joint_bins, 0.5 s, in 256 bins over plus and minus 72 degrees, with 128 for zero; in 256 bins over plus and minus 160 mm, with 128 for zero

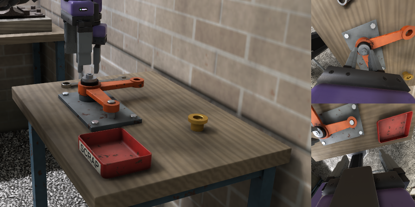R joints 150 56 54 125 -22 -107 92, 373 -203 195, 0 0 -100, 0 -100 0, 94. L joints 132 5 54 93 -22 -77 -31, 455 -21 103, 0 0 -100, 90 -44 -1, 34. Torso joints 684. Base. Camera 103 -1148 450, 42 84 -35, 90 -43 5

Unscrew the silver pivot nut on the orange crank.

128 128 128 128 128 128 128 255 127 127 127 128 127 130 128 91 128 128 128 128
